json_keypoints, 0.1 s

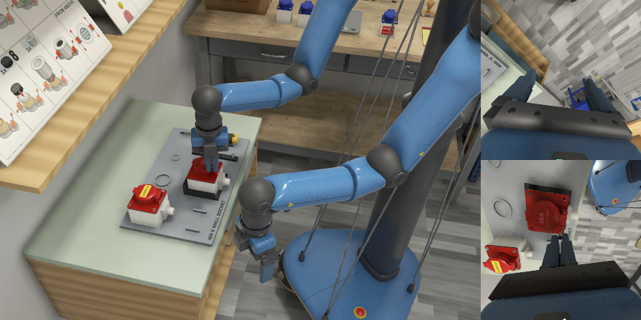R 532 -142 138, 0 0 -100, -92 40 0, 8. L 568 173 123, 0 0 -100, 0 100 0, 94. Base. Camera 868 694 1025, -33 -64 -69, -89 46 -1
{"right": {"points": [532.0, -142.2, 257.7, 544.3, -147.8, 137.6, 518.8, -136.6, 137.8]}, "left": {"points": [568.1, 172.5, 242.8, 568.2, 229.8, 122.9, 568.2, 115.8, 122.7]}, "base": [0.0, 0.0, 0.000]}

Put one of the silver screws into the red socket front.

{"right": {"points": [534.9, -136.2, 244.2, 543.5, -139.9, 124.2, 525.0, -132.4, 124.3]}, "left": {"points": [567.8, 172.2, 243.2, 567.9, 229.5, 123.3, 567.8, 115.5, 123.0]}, "base": [-0.1, 0.1, 0.000]}
